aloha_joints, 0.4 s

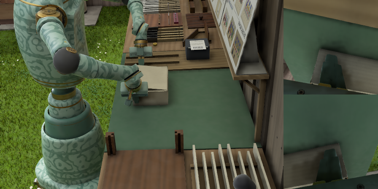R joints 89 70 -113 108 121 -53 -53, 401 -277 840, 0 50 -87, -100 1 1, 0. L joints 80 28 -101 105 90 -55 2, 410 -9 838, -1 -49 -87, 100 -2 0, 0. Torso joints 316. Base. Camera 556 -1766 1759, -7 86 -51, 100 5 -7
[1.397, 0.487, -1.767, 1.835, 1.567, -0.960, 0.033, 0.00, 1.550, 1.229, -1.966, 1.891, 2.116, -0.917, -0.917, 0.00, 0.316, 0.000, 0.000, 0.000]

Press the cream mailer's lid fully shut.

[1.401, 0.467, -1.762, 1.830, 1.562, -0.960, 0.050, 0.00, 1.557, 1.214, -1.962, 1.902, 2.109, -0.917, -0.886, 0.00, 0.316, 0.000, 0.000, 0.000]
